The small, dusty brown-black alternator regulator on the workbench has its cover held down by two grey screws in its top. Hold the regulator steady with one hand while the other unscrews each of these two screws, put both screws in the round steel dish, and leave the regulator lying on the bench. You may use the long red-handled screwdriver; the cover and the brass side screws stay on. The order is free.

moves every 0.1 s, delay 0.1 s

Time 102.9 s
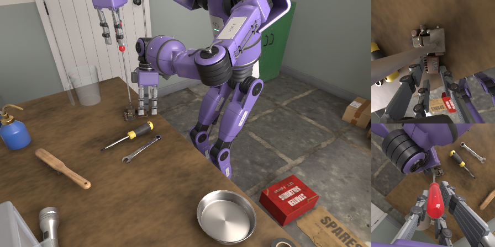C537 R441573472502600500457501410018e423518554 L461646469494597477472521594030e522577422

R505500504500555500500e503488505
R505499503501556500500e504487503
R506499501501556500500e505487500
R506500500500555501500
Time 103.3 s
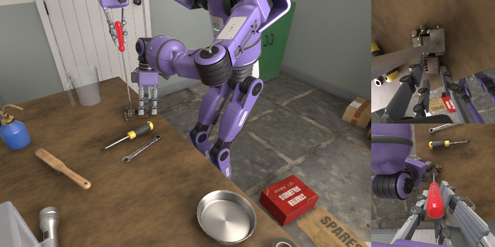C537 R443573473501600500403501474018e425513556 L461646469494597477472521594030e522577422

R506499499500555501500
R506500498500555500500
R505500496500555500500e507487495
R504499495500555500500e508485494
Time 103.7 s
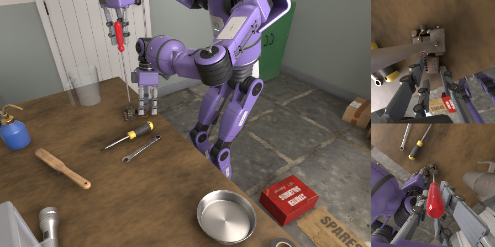C537 R445573473500600500412500547018e427509555 L461646469494597477472521594030e522577422

R503499495500555500500e508487494
R501499494500555500500e507489493
R500499494500555500500e509488493 Le500498500
R499501494500555500500e509488493
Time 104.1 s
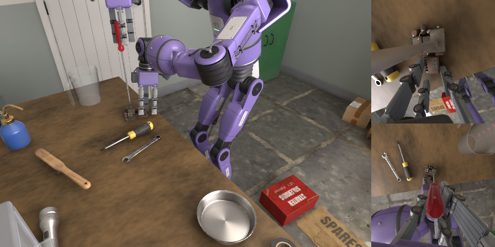C537 R447573470500600500487500599018e430503553 L461646469494597477472521594030e522577423

R498500495501552501500
R499499497500532501500
R500499499
R500500501500501500500
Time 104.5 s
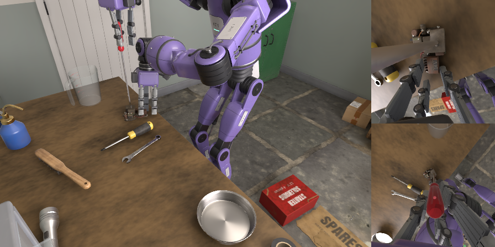C537 R446573468500600501555500584018e434498550 L461646469494597477472521594030e521577422

hold
hold
R501500499
hold
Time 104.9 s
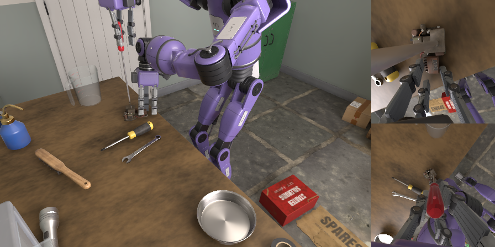C537 R446573468500600501555500583018e434498550 L461646469494597477472521594030e521577422

hold
R500500500500501499500
hold
R500499500500500500500
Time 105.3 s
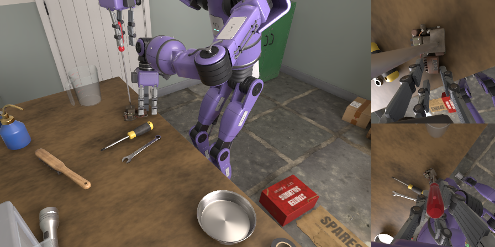C537 R447573468500600501556499583018e434498550 L461646469494597477472521594030e521577422

hold
hold
R500504500
R500508500500496500500
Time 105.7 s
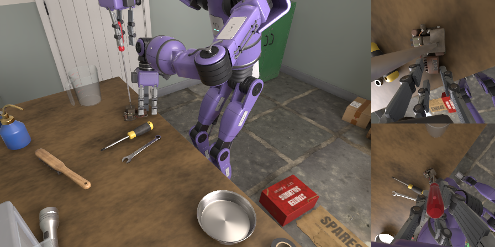C537 R446573468500600501556499583018e434498550 L461646469494597477472521594030e521577422

R501506503500476500500
R502503505500455500500
R501503506500448499500
R500503504500467499500
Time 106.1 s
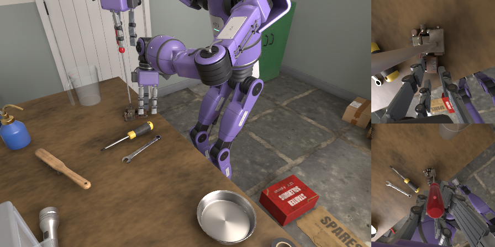C537 R447575469499600500523500597018e432501551 L461646469494597476472521594025e521577422

R499503502501489499500
hold
R500503500
R500500500500500500500 L500500500
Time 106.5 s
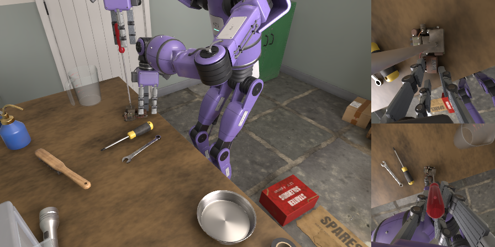C537 R447575470500600500493500600018e430504552 L461646469494597476472521594025e521577422

hold
R499500499
hold
hold
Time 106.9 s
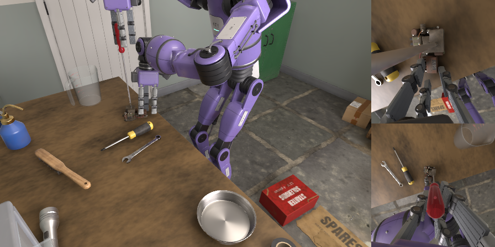C537 R447575470500600500493500600018e430504552 L461646470494597476472521594024e521577422

R501497501 L500500499500500500515
R501495500500503500500 L500499500
R500496498500518500500 L500500500
R500499496500534500500 L500502500500500500514
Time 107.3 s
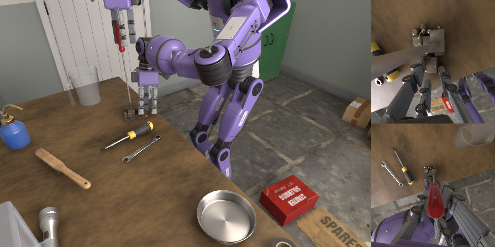C537 R447574470500600500495500600018e430503552 L461646469494597476472521594024e521577422

R499500495500541501500
R498499496500539501500 L500502500500500500485
R499499498500524500500
R499500499500508500500
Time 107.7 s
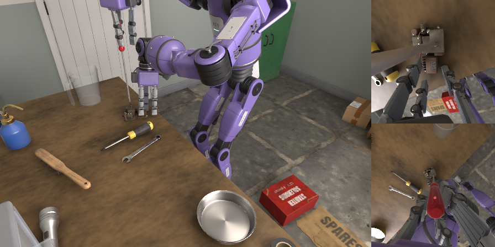C537 R447573468500600500550500587018e433500550 L461646469494597476472521594039e521577422

hold
R500500500
hold
L500501500500500500494
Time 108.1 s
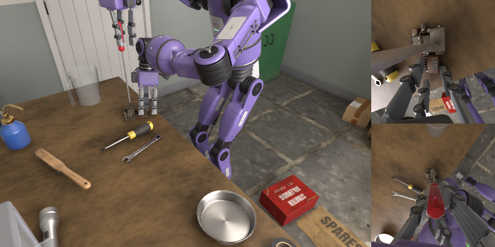C537 R447573468500600500556500583018e433500550 L461646469494597476472521594030e521577422

hold
hold
hold
L500500500500500500500
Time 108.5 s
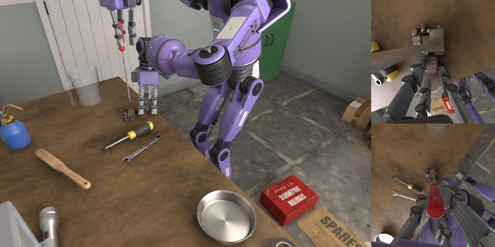C537 R447573468500600500556500583018e433500550 L461646470494597476472522593024e521577422

hold
hold
hold
L500500499500500500515
hold
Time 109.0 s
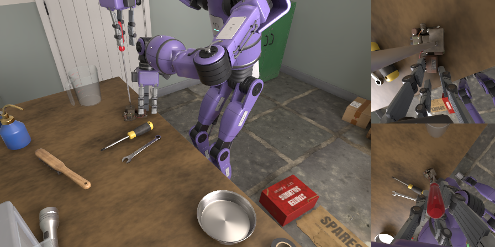C537 R447573468500600500556500583018e433500550 L461646470494597476472522593024e521577423

hold
hold
hold
L500502500
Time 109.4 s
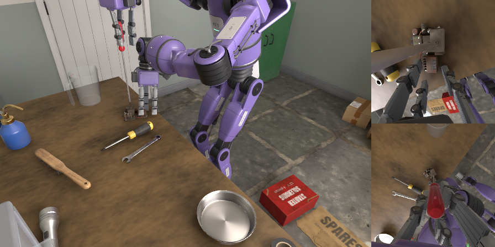C537 R447573468500600500556500583018e433500550 L461646469494597476471522593039e521577422

L500504500501500500500
hold
L500503500
hold
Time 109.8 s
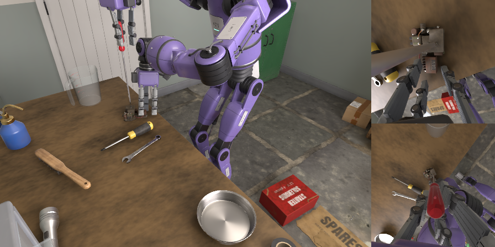C537 R447573468500600500556500583018e433500550 L461646470493597477472521594039e521577422

L500503499500500500486
hold
hold
hold
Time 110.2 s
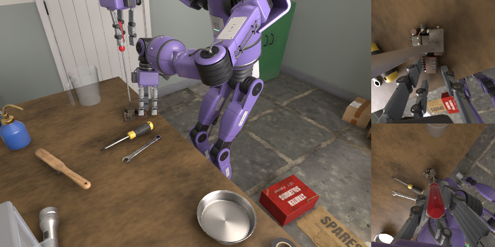C537 R447573468500600500556500583018e433500550 L461646470493597477472520594037e522577422

hold
hold
hold
L500503499500500499493
L500503499500500499504
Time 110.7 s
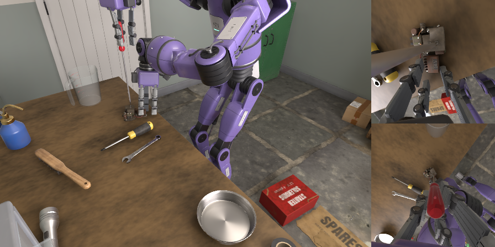C537 R447573468500600500556500583018e433500550 L461646470493597477472520594030e522577422

hold
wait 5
R498504500
R498507500500497500500
R499505502500477499500
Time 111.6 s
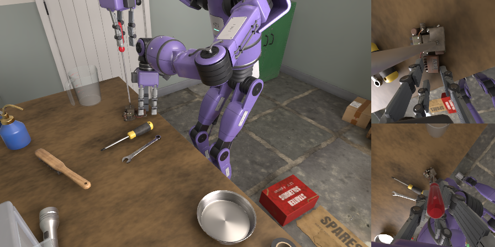C537 R446575468500600500555500583018e433500550 L461646470493597477472520594030e522577422

R501502504500455499500
R501502506500446500500
R500502506500444499500
R498502506500444499500e493510507
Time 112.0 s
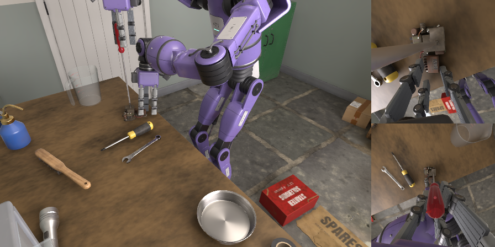C537 R447575470499600500492500600018e430504552 L461646470493597477472520594030e522577422

R497502506500444499500
R496502505500444500500
R495502504500444500500
R493502503501444499500
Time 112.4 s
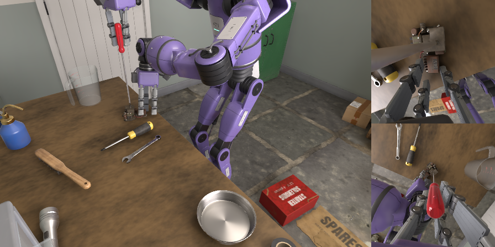C537 R446575473500600499419500559018e427509555 L461646470493597477472520594030e522577422

R493502501501444499500e495512501
R494502500500444500500e496510501
R494502499500444500500e496511500
R494502497500445499500e496512499
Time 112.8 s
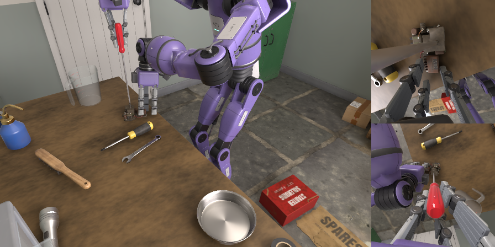C537 R443575473500600500403500477018e424514556 L461646469493597477472520594030e522577422

R494502496500445499500e497511497
R495502495500444500500e498510495
R496502495500444500500e498511495
R497502494500444500500e499509494
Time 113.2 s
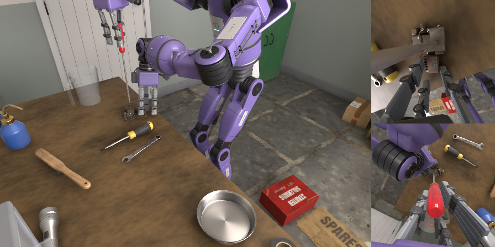C537 R441575471501600500453501412018e423519554 L461646469493597477472520594030e522577422

R499502493500444500500
R500502493500444500500
R501502494500444500500
R503502495500444500500
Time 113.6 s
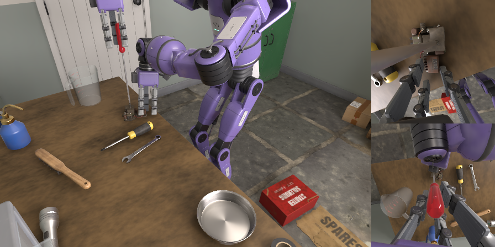C537 R440575469501600501536500407018e423523551 L461646469493597477472520594030e522577422

R503502495500448500500
R502498497500468500500
R500495499500493500500
R498495501500522500500e501492504
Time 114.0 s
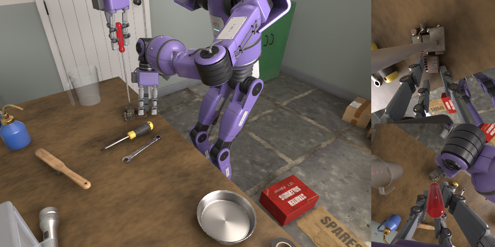C537 R442574467500600501582500443018e423526548 L461646469493597477472520594030e522577422

R496498503500545500500e500491508
R496500505500554500500e500490508
R497501506500555500500
R498499506500555500500
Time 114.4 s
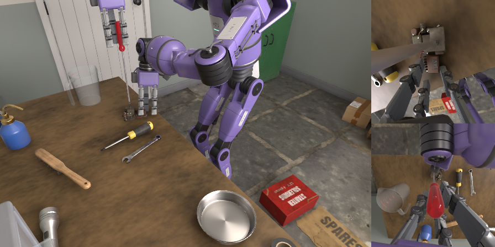C537 R440574469500600501529500404018e423522550 L461646469493597477472520594030e522577422

R501499506500555500500
R502500505500555500500
R502500505500555499500e502489506
R503500504501555499500
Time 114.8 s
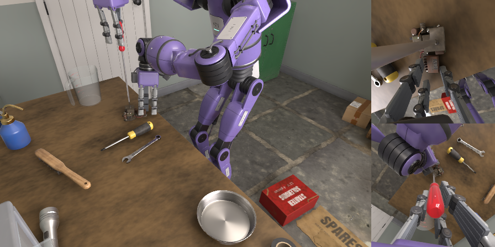C537 R441573472500600500447500415018e423519554 L461646469493597477472520594030e522577422

R505500503501555500500
R505501502500555500500
R506499501500555500500e504487503
R506500500500555500500
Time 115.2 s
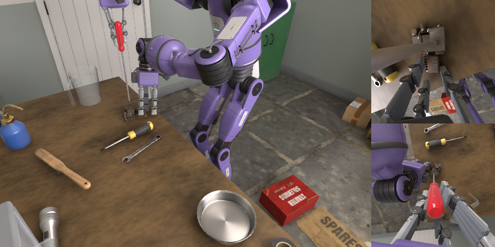C537 R443573473501600500401501484018e424515556 L461646469493597477472520594030e522577422

R506499498500555501500
R505499497501555500500
R504500496500555500500
R503501495500555500500e508485495
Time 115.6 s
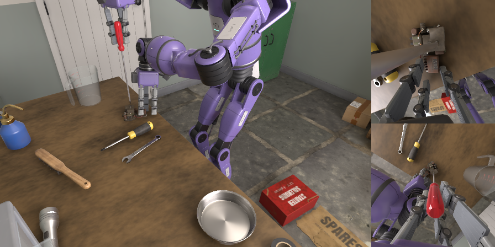C537 R446573472500600500423500564018e427509555 L461646469493597477472520594030e522577422

R503500494500556500500e509484494
R502499493500556500500
R500500493500555500500
R498501494500555500500
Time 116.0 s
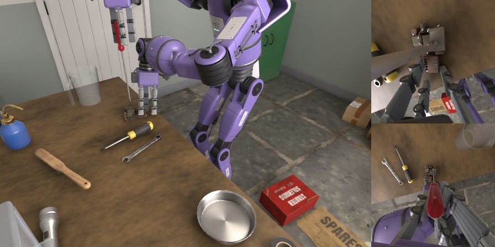C537 R447573470500600500499500600018e430503552 L461646469493597477472520594030e522577422

R498500494500551501500
R498499497500531501500
R499500499500510500500
hold
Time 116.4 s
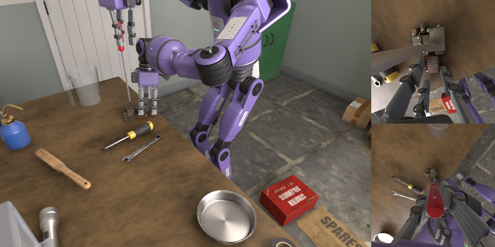C537 R446573468500600500555500583018e433500550 L461646469493597477472520594030e522577422

R500500500500500500500
hold
hold
R499503500
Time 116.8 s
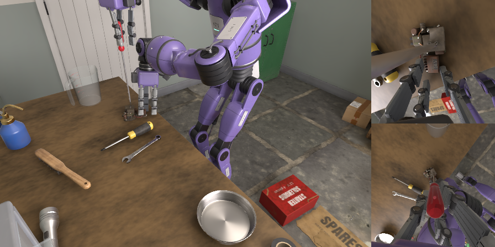C537 R446573468500600500555500583018e433500550 L461646469493597477472520594030e522577422

R499507500501497500500
R500505502501479500500e498503501
R501502504500459500500
R500502505500451500500
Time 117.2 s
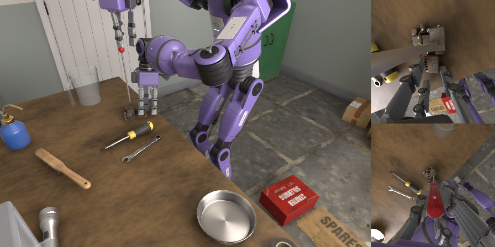C537 R447575469500600501535500594018e432501550 L461646469493597477472520594030e522577422

R499502505500449499500
R498502506500449499500
R498502505500450499500e493511506
R497502505500450500500e494510505
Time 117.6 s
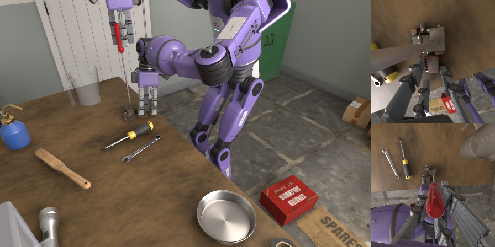C537 R446575471500600500459500591018e429506553 L461646469493597477472520594030e522577422

R496502504500449500500e494511504
R495502503500449499500e494512503
R494502502500449499500e495510503
R494502501500449500500
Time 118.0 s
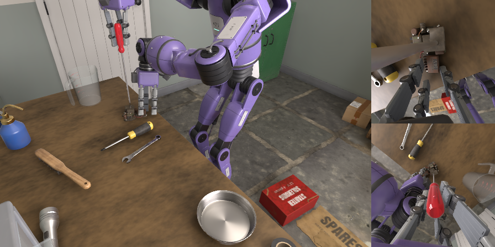C537 R445575473500600499406500535018e426510555 L461646469493597477472520594030e522577422

R494501501500453500500
R496498500501471500500
R498495500
R500495499500499500500
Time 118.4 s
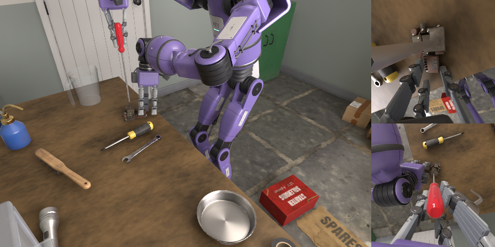C537 R443574473500600500402500481018e424514556 L461646469493597477472520594030e522577422

hold
hold
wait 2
L500500500500500500500
hold
